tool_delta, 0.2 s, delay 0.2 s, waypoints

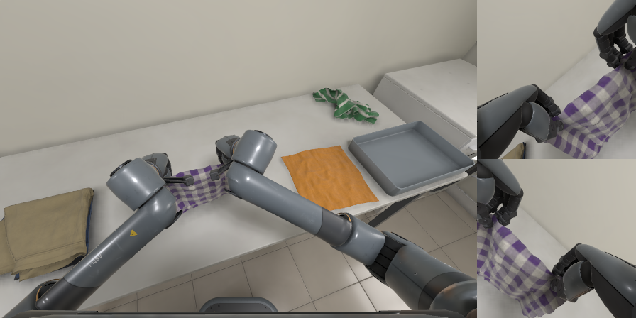R -35 499 375, -4 100 9, -43 -10 90, 0, tips 17 43 121, 25 59 125, 6 60 124, -13 54 121. L -202 498 318, -4 100 8, 27 9 -96, 0, tips 17 -42 122, 24 -58 125, 6 -58 124, -13 -52 121. Base. Head 0 52. Camera 1503, 0 78 62, 100 0 0

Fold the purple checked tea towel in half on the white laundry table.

R500500500499500500500t503521490i499483493m500494497r500501500 L500500500500500500500t503477489i499516494m500509496r500500500 B500500500 E499500
